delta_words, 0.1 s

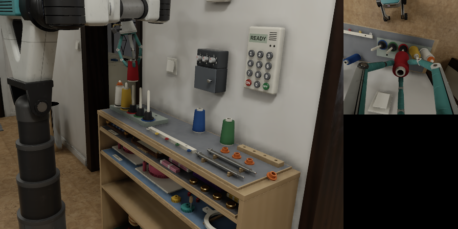R -182 203 1545, 14 99 4, -28 0 96, 42, tips 0 -27 199, 25 14 199, -23 14 199. Base. Camera 477, 1 28 96, 100 -3 0

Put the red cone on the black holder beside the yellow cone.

R left 1 down 6 tipaway 0 close 14t500514496i477488493m522489493 B500500500
